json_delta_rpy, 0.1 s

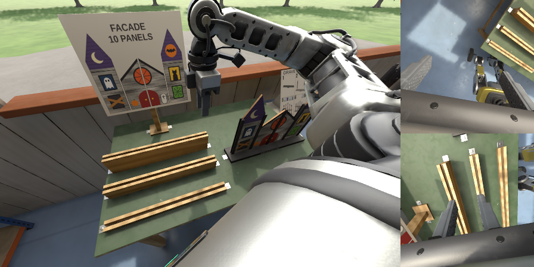R 366 -253 305, 0 0 -100, -95 32 0, 33. L 401 331 559, 0 0 -100, 0 -100 0, 110. Base. Head -37 47. Camera 104 -48 549, 55 -41 -73, -60 -80 0

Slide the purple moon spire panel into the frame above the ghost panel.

{"right": {"position": {"x": 1.5, "y": 3.0, "z": -0.2}}}
